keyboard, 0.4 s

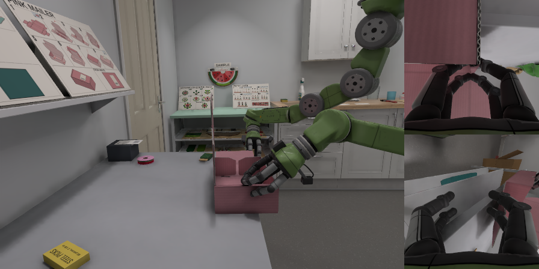R 208 358 1041, -14 64 -75, -2 -76 -65, 62, tips 18 -39 147, 18 39 147, -18 39 147, -18 -39 147. L 115 277 615, -80 60 6, -7 0 -100, 3, tips 17 13 146, 18 -7 146, -18 -6 146, -18 3 145. Base. Camera 1215, -1 22 98, 100 4 0

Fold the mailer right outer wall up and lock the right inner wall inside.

R> a2 r60 s39 i1 q3 l2 x1 L> x3
